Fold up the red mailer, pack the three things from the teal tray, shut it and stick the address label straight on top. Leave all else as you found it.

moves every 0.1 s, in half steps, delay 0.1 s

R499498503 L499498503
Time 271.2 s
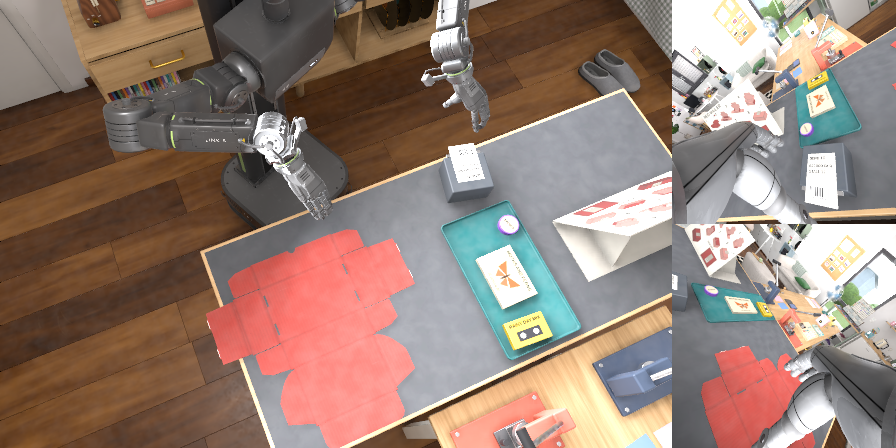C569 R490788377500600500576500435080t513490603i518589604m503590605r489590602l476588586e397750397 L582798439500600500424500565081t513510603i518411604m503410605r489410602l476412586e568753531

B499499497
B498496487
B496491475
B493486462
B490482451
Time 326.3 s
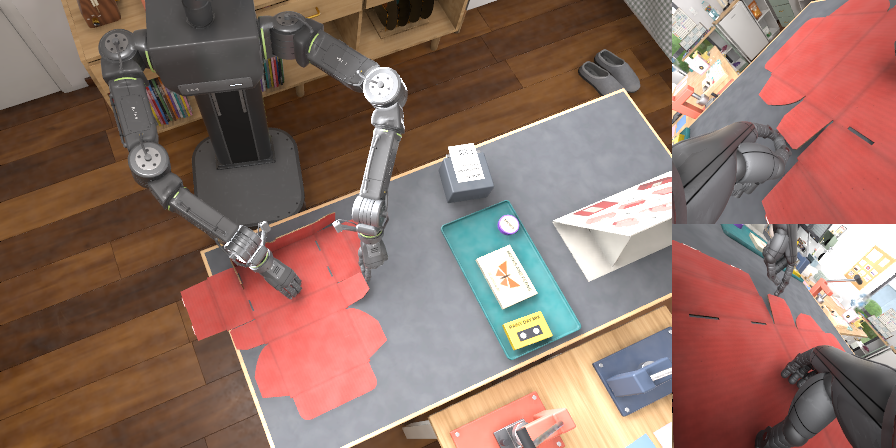C569 R472860347501600499587499452063t512500604i517576605m503576604r489578603l477579590e391802400 L525854361491598519467480592000t528434579i522408602m505466554r491468549l481469546e532783445

Rt501505501i500499500 L479474491509502484500i505499500
Ri501500500 L482476492508502486500
Rt501503500m501501500 L497484499502502495500i506499499
L514492508497502508500
Ri500501500 L524506512488502524500i507501499
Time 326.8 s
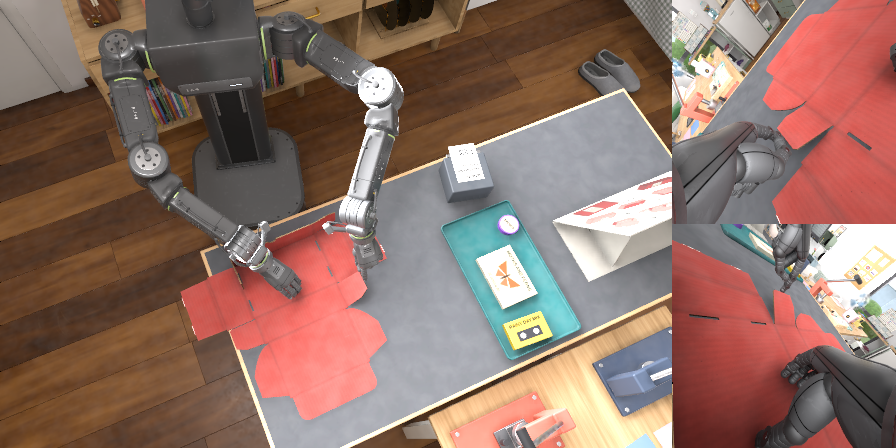C569 R472860347501600499587499452063t512500604i517576606m503576605r489578603l477579590e391802400 L523849360500598522465479591000t528434579i523408602m505466554r491468549l481469546e529780442

L527518515484502536500i504499499
R497520503t500502501 L527528513479502545500i498500500
L523534510478500547500i496499500
L520536507478500547500
L516536507479498545500
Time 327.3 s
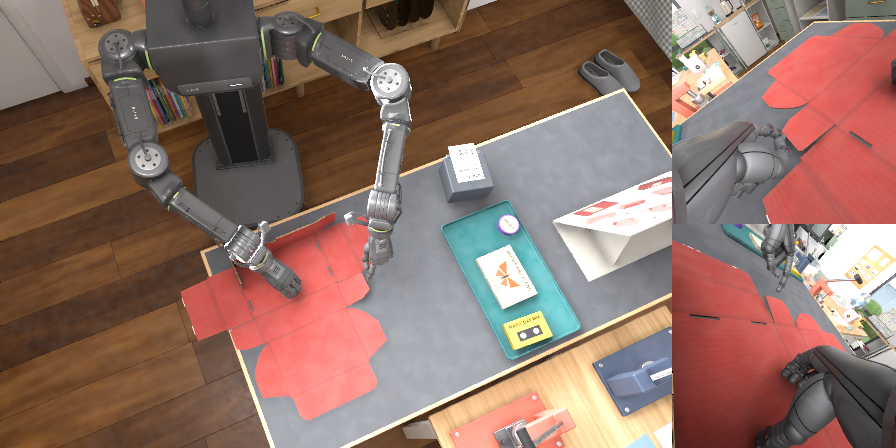C569 R472860348501600500587499451063t512501605i517576605m503577605r489578603l477579590e391802400 L527853362474596511471482594000t528434579i525408602m505466554r491468549l481469546e536787451

L510526505484498532500
hold
Rt501503500 L503504501496500506500
hold
hold
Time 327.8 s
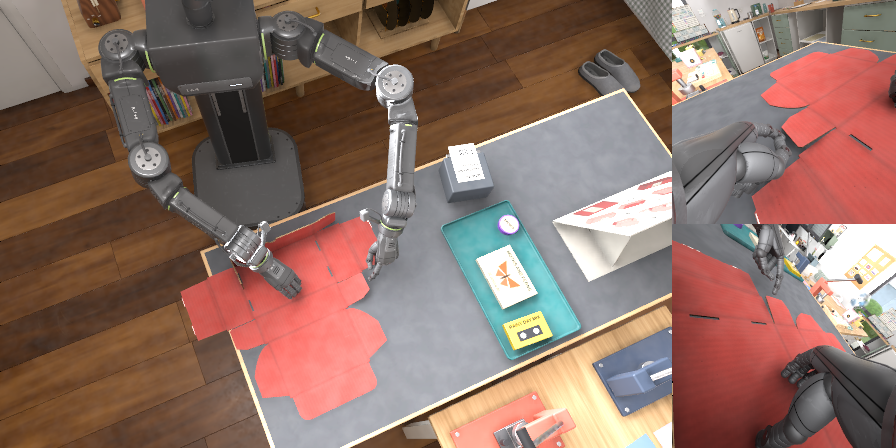C569 R472860348501600500587499451063t512501604i517576605m503577605r489578603l477579590e392802400 L528857363458591503474485595000t528434579i524408602m505466554r491468549l481469546e539794456

hold
Rt501502501 L499518498493500516500
L499532498489500526500
Rt501502500 L494532496490500519500
L486516492497500503500e495504491
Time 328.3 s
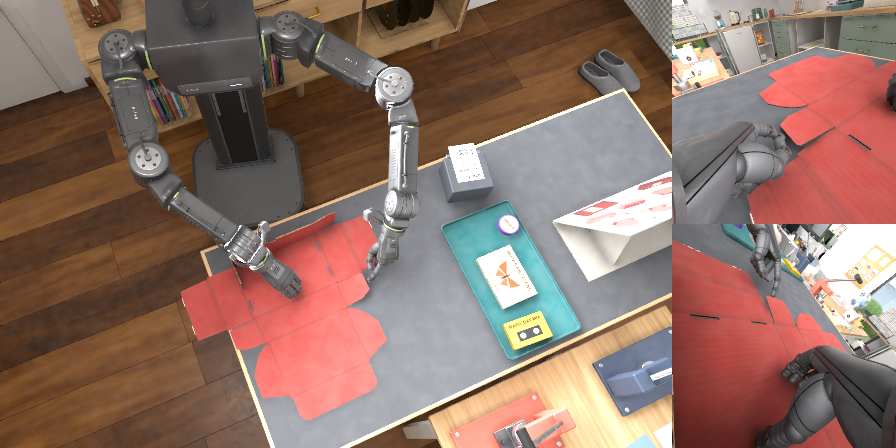C569 R472860348500600500587499451063t512501605i517576605m503577605r489578603l477579590e392802400 L528860363450587500475486596000t528434579i524408602m505466554r491468549l481469546e539797456

Rt501504500i501500500m500500501 L473500487
Rt501504501 L466492483
Rt501503501 L466480483500500500500
L466466485498500505500
Ri500501500m500501501 L466456483
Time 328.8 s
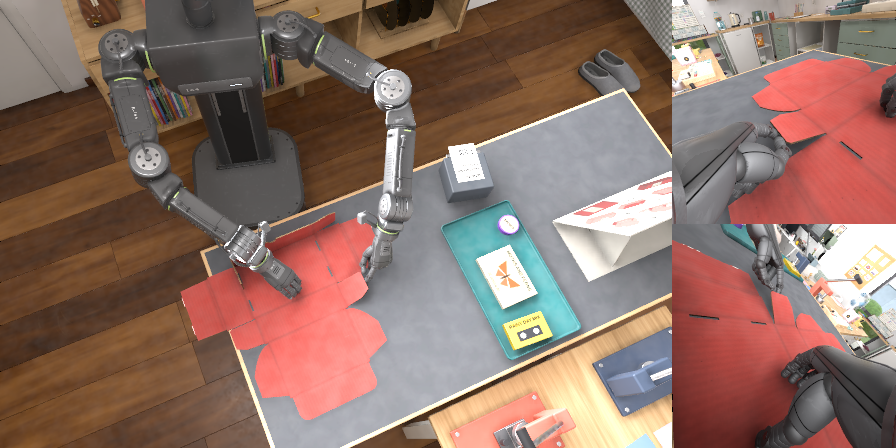C569 R472860348501600499587499451063t512500604i517576605m503576605r489578603l477579590e392802400 L523859360450587499475487596000t528434579i523408602m505466554r491468549l481469546e538797454

Rt501502500 L460452481
L453456478
L445462474i501500500
Re501510504 L440474472501500497500e481474467
L436486469503500492500i502500500
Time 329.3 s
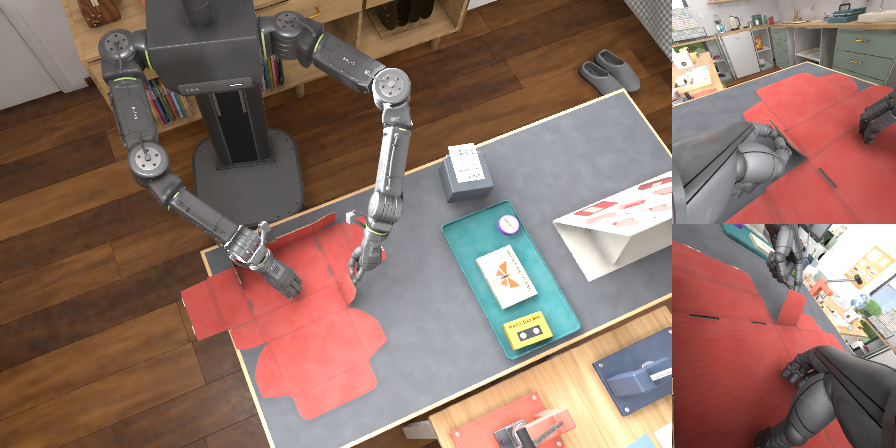C569 R472860348501600499587499452064t512500604i517576605m503576605r489578603l477579590e391802400 L514851356449586498475487596000t528434579i523408602m505466554r491468549l481469546e537793452

L439500470505500490500
L442510473505500490500
L450518476505500490500
L460524481505502490500
L468526484
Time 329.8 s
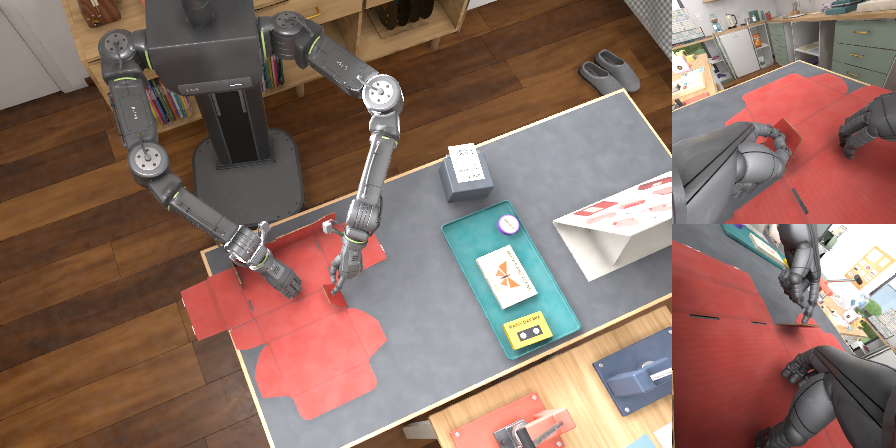C569 R472860348501600499587499452064t512500604i517576605m503576605r489578603l477579590e392802400 L503851350455589501474486596000t528434579i525408602m505466554r491468549l481469546e531789444

L477526490502500495500
L486518492i500501501
L492510497
hold
hold
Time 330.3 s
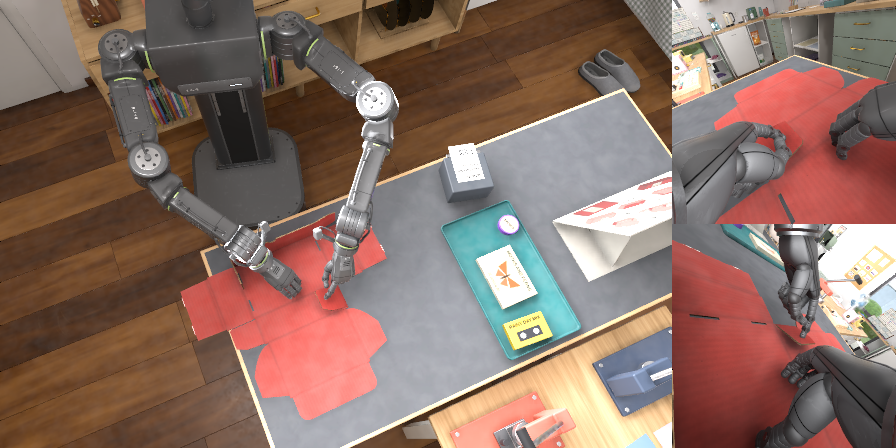C569 R472860348501600499588499452064t512500604i517576605m503577605r489578603l477579590e392802400 L499855349457590502474486595000t528434579i525408603m505466554r491468549l481469546e528789440

Li499501500
hold
Li499500500
Li500499499
hold
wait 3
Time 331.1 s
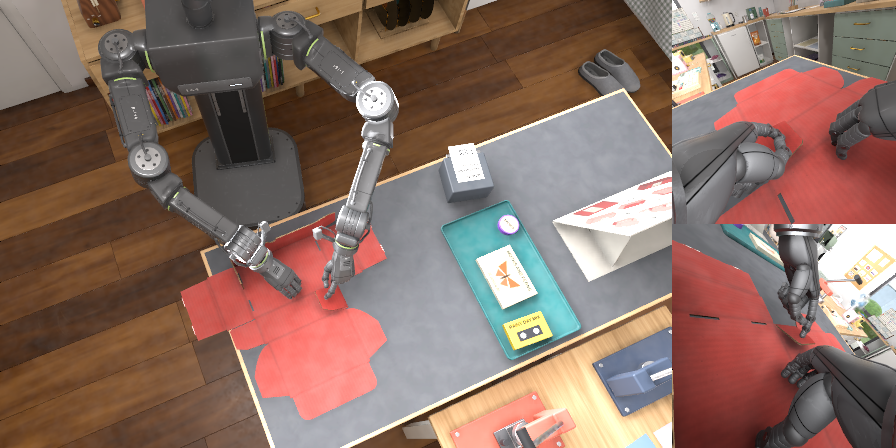C569 R472860348501600499588499452064t512500604i517576605m503577605r489578603l477579590e392802400 L499855349457590502474486595000t528434579i524408602m505466554r491468549l481469546e528789440

hold
L500498500i499500501
L510480505503500497500i499501501
L521462511503500492500i499500500
L539448517506500487500
L551446525510500481500e512458521
L558444529512500476500i501500500e509452518
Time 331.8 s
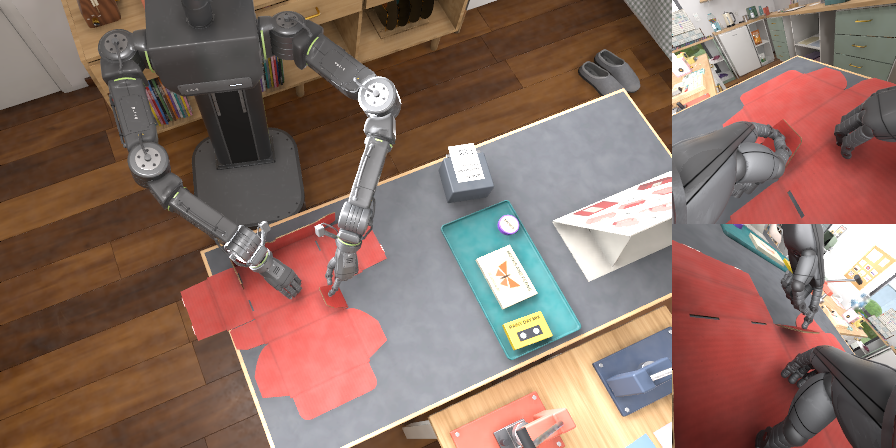C569 R472860348501600499588499452064t512500604i517576605m503577605r489578603l477579590e392802400 L502850350460592503473485595000t528434579i523408602m505466554r491468549l481469546e529786442

L555440526514504471500
L535432514509516469500
L513428499502532467500
L498444488494552468500
L492466484487560473500
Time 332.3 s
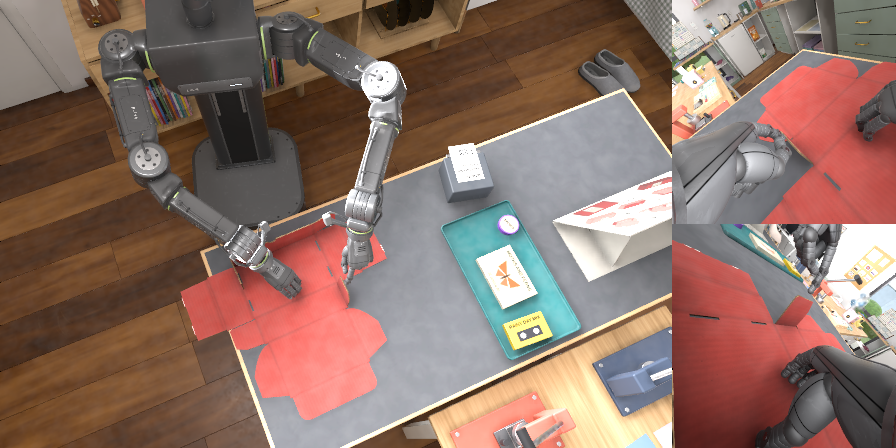C569 R472860348501600499587499452064t512500604i517576605m503577605r489578603l477579590e391802400 L512838355479597511477485596000t528434579i524408602m505466554r491468549l481469546e530777445

L493486488489548483500
hold
hold
hold
L499502498
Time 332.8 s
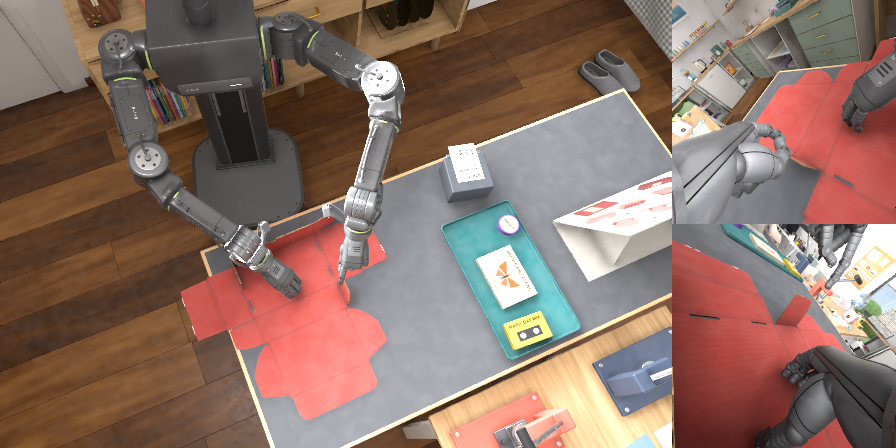C569 R472860348501600499588499452064t512500604i517576605m503577605r489578603l477579590e391802400 L512833353494599508503492600000t528434579i524408602m505466554r491468549l481469546e530778445

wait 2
R493520503 L496500500
R490520506 L492500501500502500500 B502501502
R482520509503502501500 L486500503 B504501504
R476520511 L480502503500504500500 B507502505
R471520513503504501500 L474502504 B508502507
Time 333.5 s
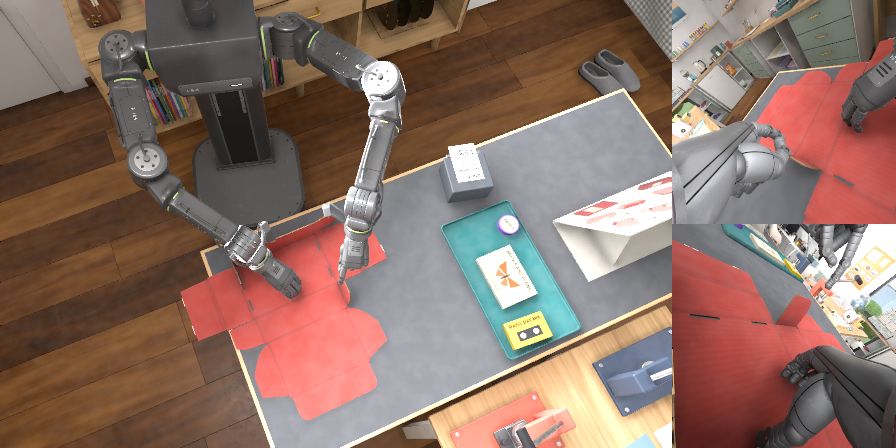C569 R472860348501600499588499452064t512500604i517576605m503576605r489578603l477579590e391802399 L512833353494599508504492600000t528434579i524408602m505466554r491468549l481469546e531778444

R463520516501504502500 L466502507500504500500e495486498 B510503509
R458520518501506502500 L461500509500506500500e496486500 B512503511
R453520522503506501500 L457500510500506500500 B514504511
R448520522503506501500 L455502511500506500500 B514504512
R447520523503506501500 L451502512500506500500 B515505513
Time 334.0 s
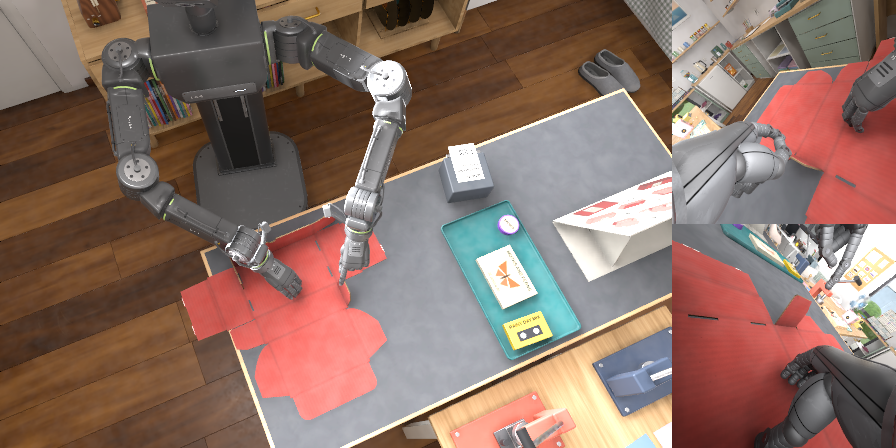C569 R473860347501600499588498452064t512498604i517574605m503574605r489578603l477579590e387799389 L512833352494600508503492600000t528434579i524408602m505466554r491468549l481469546e534776443

R444520526503508501500 L447500514500508500500 B515505514
R444520526503508501500 L447500512 B516505514
R445520525503508503500 L447502512501508502500 B515504514
R445520525503506503500 L449502513 B515504513
R447520525501506504500e456492498 L451502512501506502500 B514504512
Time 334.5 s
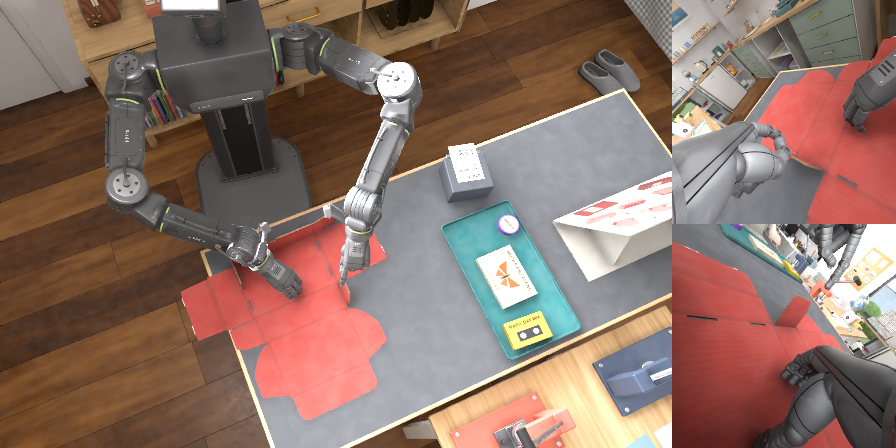C569 R473860347502600499588498452064t512497604i517574605m503573605r489578603l477579590e383795378 L513833352495600508503492600000t528434579i524408602m505466554r491468549l481469546e540774441

R451520523501506502500 L456500513500506500500 B513504511
R456520519501506502500 L459500511502506499500 B512504510
R460520518503506501500 L463500510502506499500 B510503509
R467520515 L469500508 B508502507
R473520513 L476500505 B506501505
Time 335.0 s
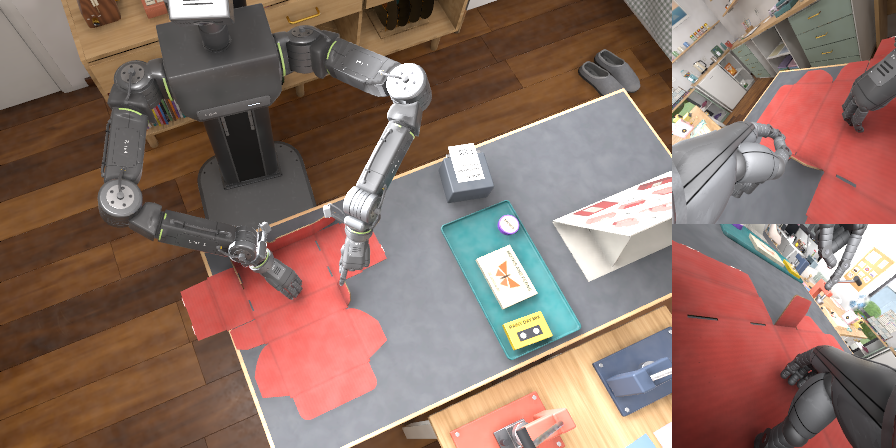C569 R473860347501600499588498452064t512498604i517575605m503574605r489578603l477579590e381793370 L513833352495600508503492600000t528434579i524408602m505466554r491468549l481469546e545772439

R480520510503502501500 L482500505500502500500 B504501503
hold
R491520504
hold
hold
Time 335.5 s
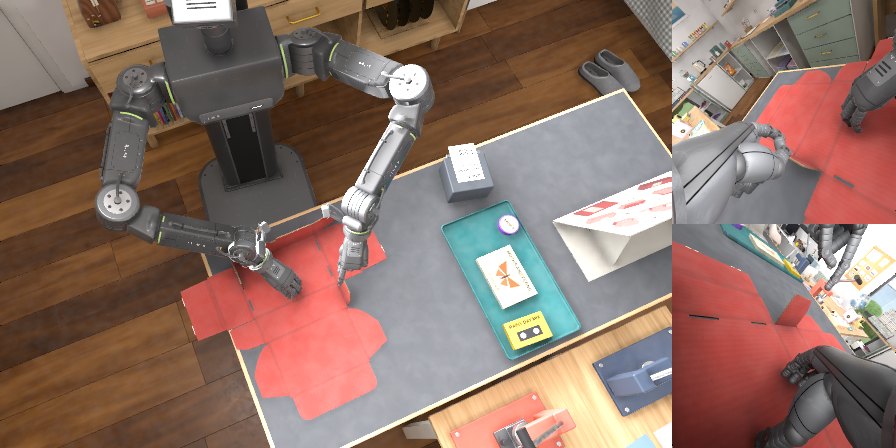C569 R472860348501600500588499452064t512500604i517577605m503576605r489578603l477579590e380793368 L512834352495599509504492600000t528434579i524408602m505466554r491468549l481469546e546771438

hold
R496510501500500500500
R495518504
R495520504
R493522505
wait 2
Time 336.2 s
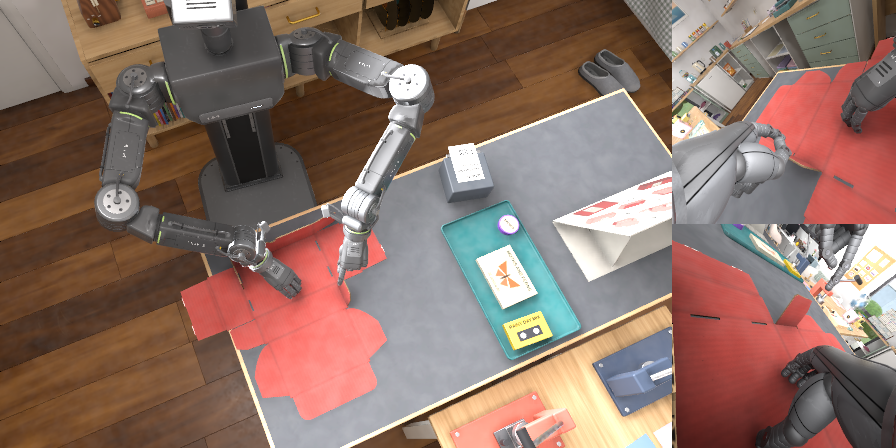C569 R472860348501600499588499452064t512501604i517577605m503577605r489578603l477579590e380793369 L511833352495599509504492600000t528434579i524408602m505466554r491468549l481469546e546771438

hold
Lt500501502
Lt499513513i498501501m500502510r500502504
Lt494539526i496502502m499492534r500501524l501503511
Lt489562523i494504502m499465547r499483546l500494535
Lt488560511i495503501m498445538r498452548l495465544
Lt490541500m499453518r498446529l494445528
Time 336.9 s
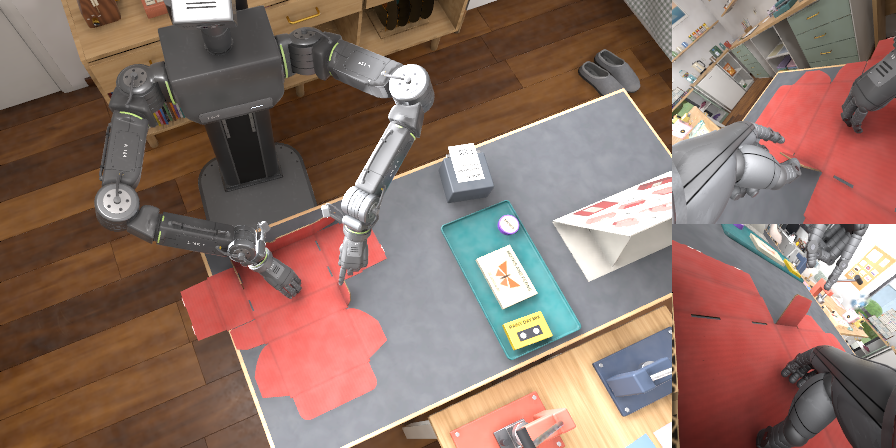C569 R472860348501600499588499452064t511501604i517577605m503578605r489578603l477579590e380793369 L512834352495599509504492600021t523468604i520409604m504459588r491470575l482473560e546771438

Lt494520497l496453506
Lt497509498m500491499r500485499l499477496
Lr500490498l500491496
Ll500496498
L497502497497510497500t500495501i500510501m500505500r500503499l500511504
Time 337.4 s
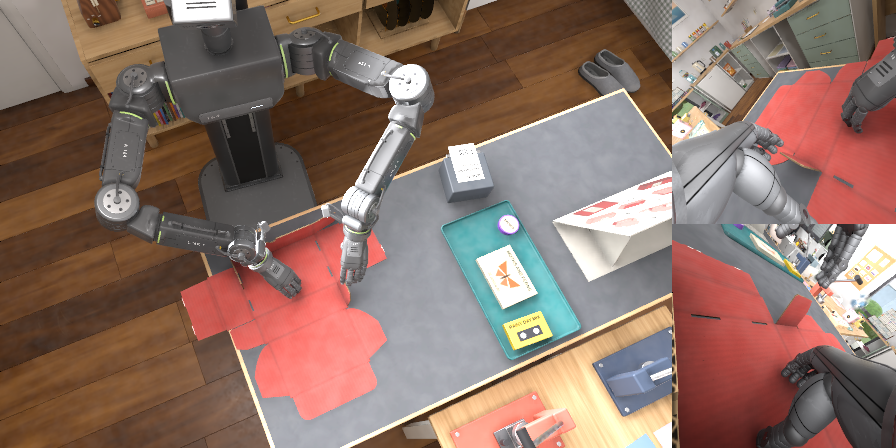C569 R472860348501600499588499452064t511501604i517577605m503578605r489578603l477579590e380793369 L512834352495599509504492600081t513510603i517411604m503411605r490415603l477417588e546771438

L497504493493528492500t500488501i500516501m500511500r500510499
L496506489489546487500t500485501i500515501m500512500r500511500
L495508487486556486500t500488500i500507500m500512500r500511500l500503501
L495510487483560485500t500497500i500504500m500501500r500506500
L495510487483562485500t501484499i500511500m500505500r500505500
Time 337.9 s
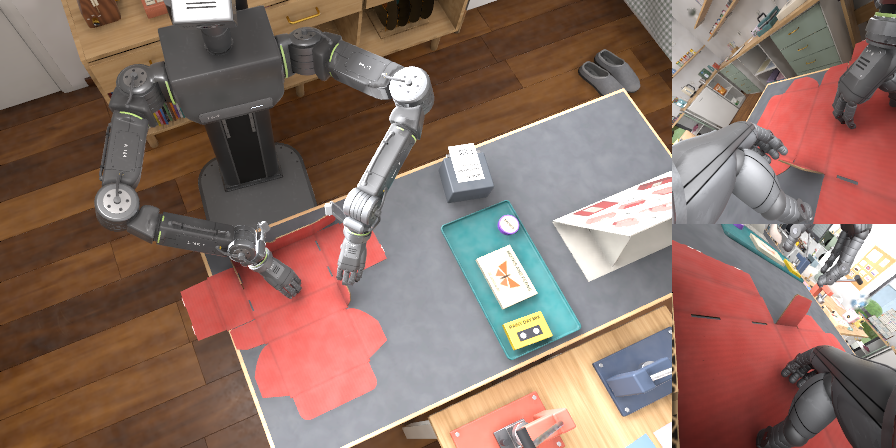C569 R472860348501600499588499452064t511501604i517577605m503578605r489578603l477579590e380793369 L511834351501600504524496597057t513496605i517427605m503424605r490424602l477427592e546774438

L495510487483562485500t500497500i500501500e503526497
L495510487483562485500t500488499i500505500m500505500
L496510489483560485500t499505500i500496500
L498510488483560483500i500497500
L498510488483560483500
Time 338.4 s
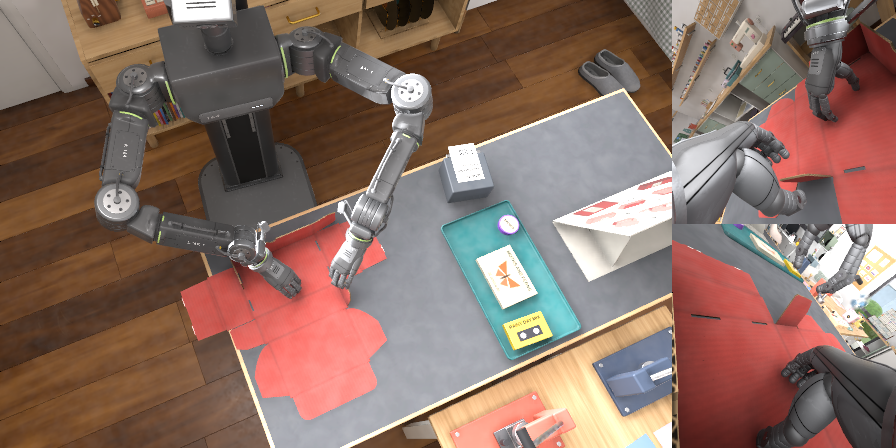C569 R472860348501600499588499452064t511501604i517577605m503578605r489578603l477579590e380793369 L511836348511599489563501578042t513486604i517433605m503429605r490429602l477427592e547780437

L498512488483560485500t500503500
L498520488486552486500
L497534493490538491500
L498548494493524494500
L499560498e496526489
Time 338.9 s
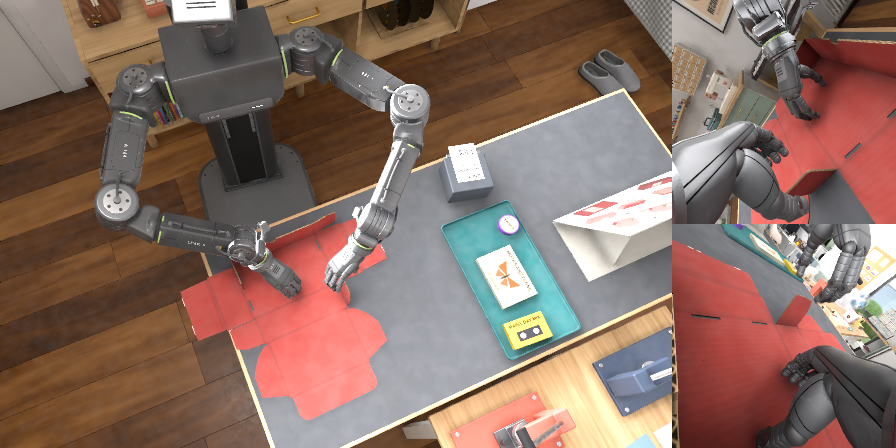C569 R472860348501600499588499452064t511501604i517577605m503578605r489578603l477579590e380793369 L510839345514596474588500548050t512492604i517430605m503429605r490429602l477427592e547787435

L499554498e494520490
L500536500e496512495
Le499506496
hold
hold
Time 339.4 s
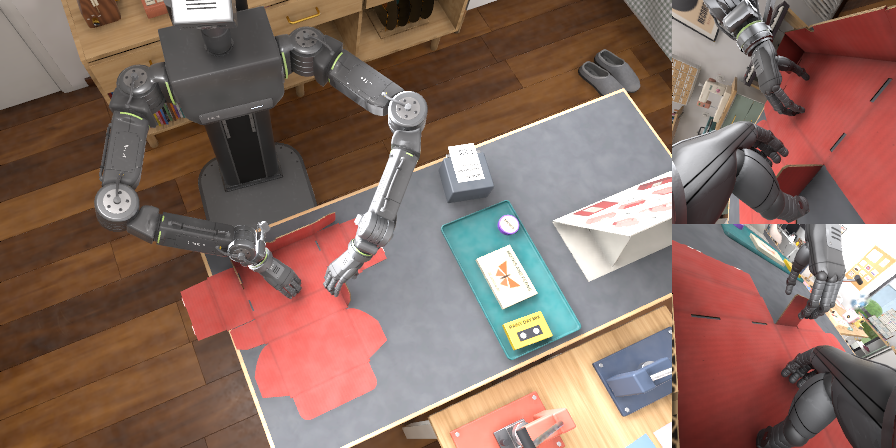C569 R472860348501600499588499452064t512501604i517577605m503578605r489578603l477579590e380793369 L511848345513595472590500543050t512492604i517430605m503429605r490429602l477427592e546791434

hold
Lt501494500i500506500m500506500r500492500l501497500
Lt503481500i501509501m500509501r500488500l500488496
Lt503474498i501516498m500515496r500489500l500488495
Lt504472495i501516497m500515495r500491500l499490495
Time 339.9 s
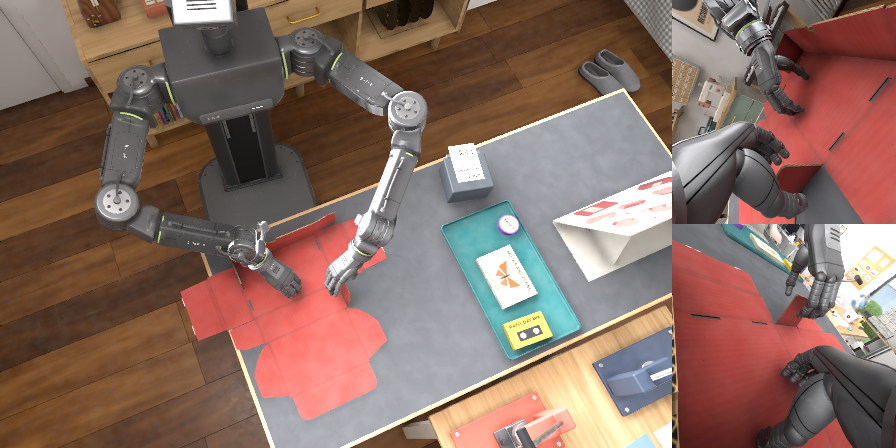C569 R472860348501600499588499452064t512501604i517577605m503578605r489578603l477579590e380793369 L511849345513595472590500544039t513486605i518434605m503434606r489422603l477422591e546791434

Lt503475493i500516496m501515494r500493500
Li499515494m501514493r500494499
Lt502487495i498514494m501513492
Lt502479489m501513491
Lt503474485m501512491
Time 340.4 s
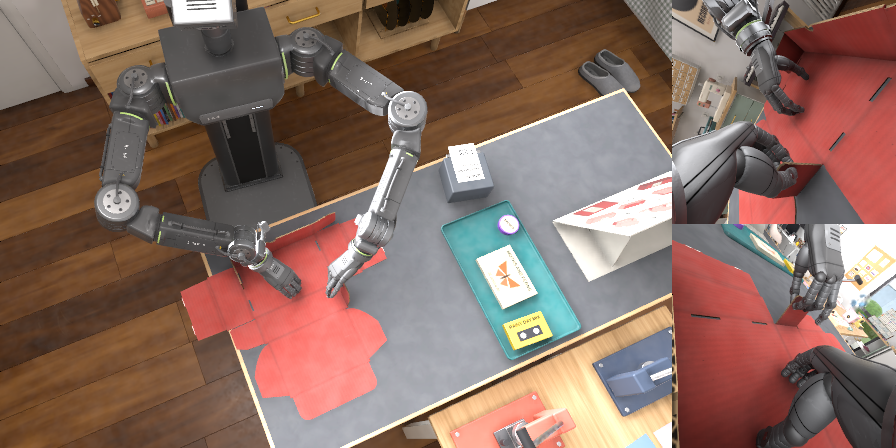C569 R472860348501600499588499452064t512501604i517577605m503578605r489578603l477579590e380793369 L511849345513595472590500543000t517462602i518451602m504452599r489410602l477415587e546791434

Li500510495m501512491
hold
L497500499
hold
hold
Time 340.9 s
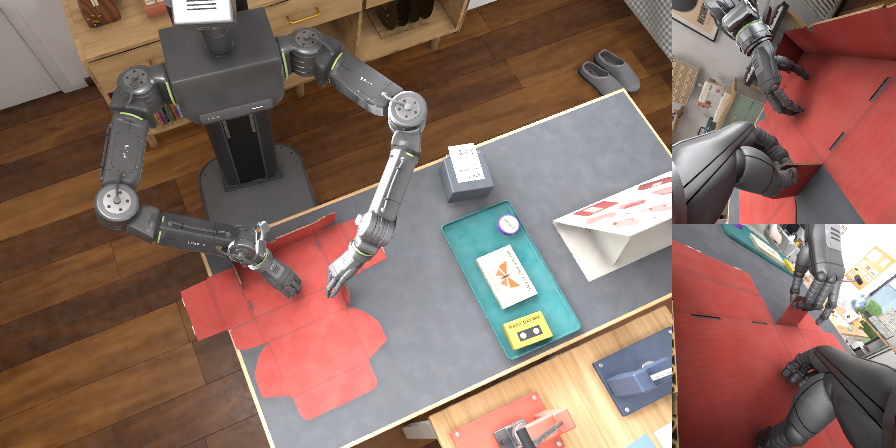C569 R472860348501600499588499452064t512501604i517577605m503578605r489578603l477579590e380793369 L511848345513595472590500543000t517462603i518452602m505452598r489410602l477414587e546791434

hold
L491500505502498499500
L485500510503498497500
L480498521505498496500
L478500528507498495500
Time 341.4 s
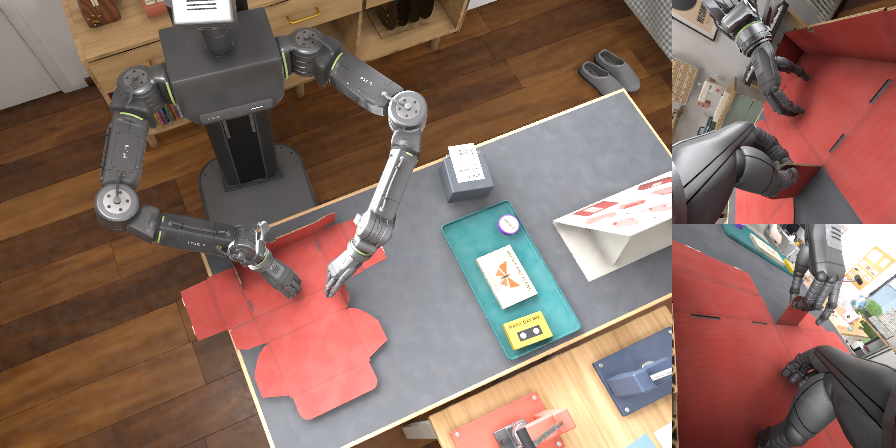C569 R472860348501600499588499452064t512501604i517577605m503578605r489578603l477579590e380793369 L510848345514595473590499544000t517462603i518452602m506452598r489410602l476414587e546790434

L479504534509498495500
L478508537508496493500
L478512538510496492500
L478518538510496494500
L480524538510498494500
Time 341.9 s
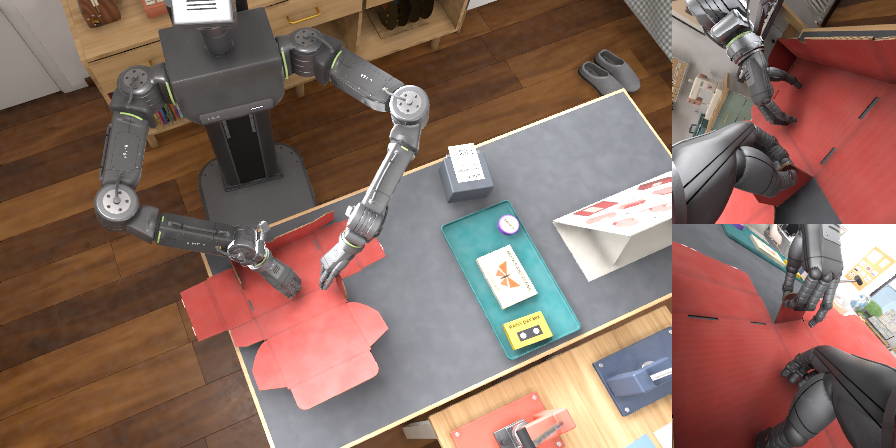C569 R472860348501600499588499452064t511500604i518577605m504576605r489578603l477579590e380793369 L506848351519595477589494545000t514463603i518453601m505453597r489410602l476414587e547787436

L481530535510498494500
L484534530510498494500
L487536527510498494500
L489536521509498495500
L491536516509498495500
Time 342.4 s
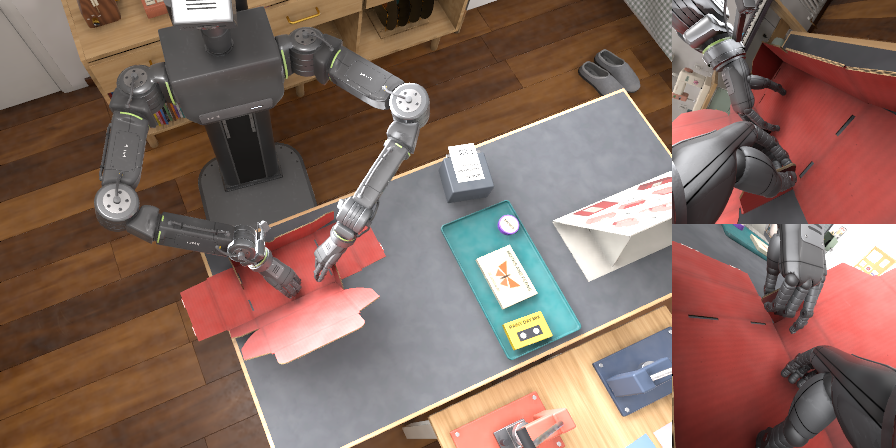C569 R472860348501600499588499452064t511500604i517577605m504577605r489578603l477579590e380793369 L503853358524596482588487546000t513464604i518454601m505453595r489410602l476413587e547786436

L494532511504498494500
L497528508501498491500
L498526505492496486500
L500524504484496480500
L499522503477494474500
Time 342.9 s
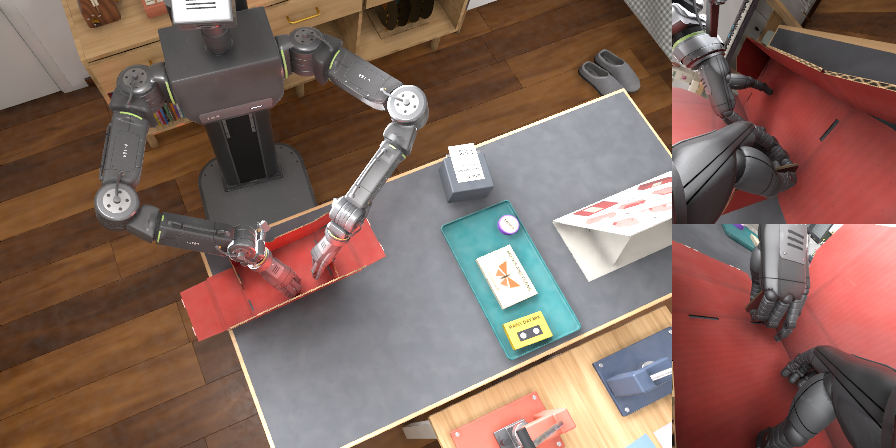C569 R472860348501600499588499452064t511500604i517577605m504577605r489578603l477579590e380793369 L501858360529594484586481547000t513464604i518455601m505454595r489410602l476413587e546786435

L499522503477494474500
L498522501482496481500e495502491
L499522498
L501518497
hold
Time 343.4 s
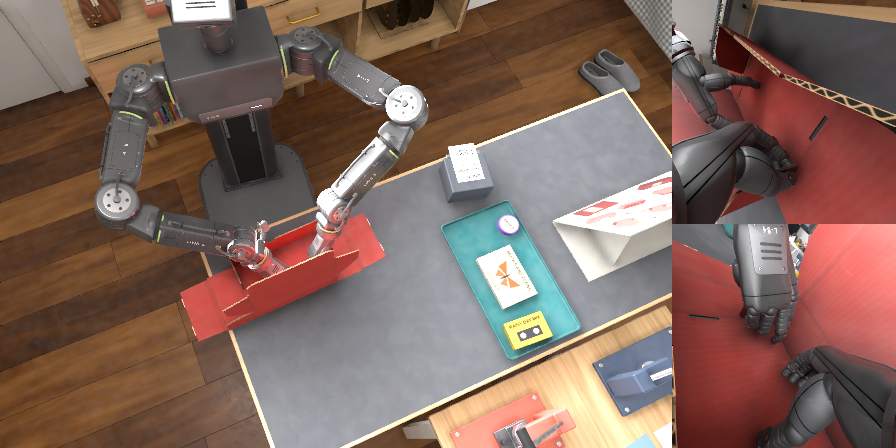C569 R472860348501600499588499452064t511501604i517577605m503577605r489578603l477579590e380793369 L501860361543586473581476553000t513464604i518455600m505454594r489410602l476413587e545785434

L503516497502498499500r500500501
hold
hold
Lr501499501
R494498500 Lr501499500
